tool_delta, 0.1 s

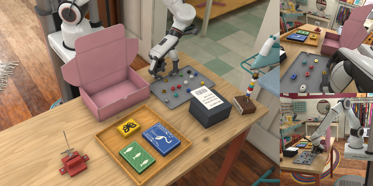R 117 762 913, 14 94 -32, -92 0 -39, 17, tips 25 39 154, 24 93 156, 9 62 106, -14 57 94, -30 56 85. Base. Camera 782, 0 68 73, 100 0 0

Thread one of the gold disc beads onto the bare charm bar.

R499500510500499500493t500505500i500496500m500500500r500500500l500500500 B500500500
